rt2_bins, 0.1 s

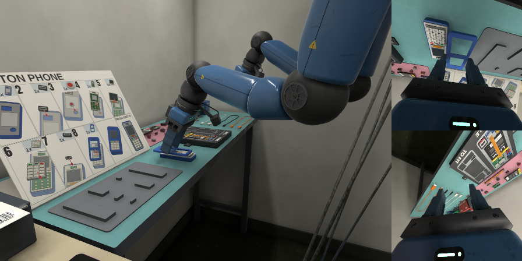R 494 -302 160, 41 -9 -91, 51 85 15, 58. L 537 68 55, 41 8 -91, -19 98 0, 47. Base. Camera 97 620 284, 52 -82 -25, -84 -54 1

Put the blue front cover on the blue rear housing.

0 128 128 128 128 128 128 99 130 121 127 128 128 128 135 128 128 128
